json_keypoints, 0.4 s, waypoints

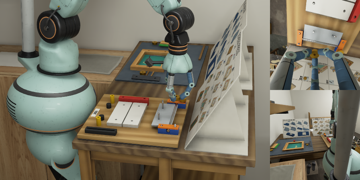R 204 -436 122, -3 0 -100, 88 48 -2, 20, tips 0 -19 146, 15 9 146, -16 9 146. Base. Camera -561 -1524 766, 44 79 -42, 86 -50 -3
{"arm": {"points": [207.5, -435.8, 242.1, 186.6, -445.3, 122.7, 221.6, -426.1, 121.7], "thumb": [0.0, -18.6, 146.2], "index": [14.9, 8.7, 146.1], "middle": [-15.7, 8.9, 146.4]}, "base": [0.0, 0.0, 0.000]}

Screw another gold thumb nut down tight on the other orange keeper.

{"arm": {"points": [166.8, -490.9, 212.8, 152.7, -499.7, 93.3, 171.1, -482.6, 92.5], "thumb": [0.0, -5.4, 139.8], "index": [0.8, -2.0, 137.9], "middle": [-1.3, -0.9, 138.6]}, "base": [-0.1, 0.1, 0.000]}
